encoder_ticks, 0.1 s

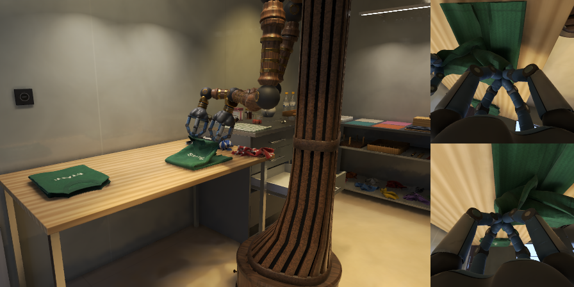R joints -11 8 1 84 22 -79 -107, 633 -35 944, 14 40 -91, -45 84 30, 6, tips 0 -13 174, 14 0 173, 0 12 173, -9 -3 171. L joints -69 -13 21 106 -15 -86 75, 443 31 944, 34 13 -93, -84 -40 -36, 6, tips 0 14 174, 13 1 173, -2 -11 172, -10 -1 171. Torso joints 689. Base. Camera -276 1619 1319, 41 -89 -22, -91 -42 0
1918,2141,2061,2999,2296,1144,831,6,0,-13,174,14,0,173,0,12,173,-9,-3,171,1258,1900,2287,3253,1873,1064,2896,6,0,14,174,13,1,173,-2,-11,172,-10,-1,171,689,0,0,2048

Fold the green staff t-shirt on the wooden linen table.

1931,2129,2070,2992,2312,1164,801,0,0,7,159,-17,0,149,0,-18,149,18,0,149,1250,1911,2269,3222,1844,1075,2928,0,0,-7,159,-18,0,149,0,18,149,17,0,150,689,0,0,2048
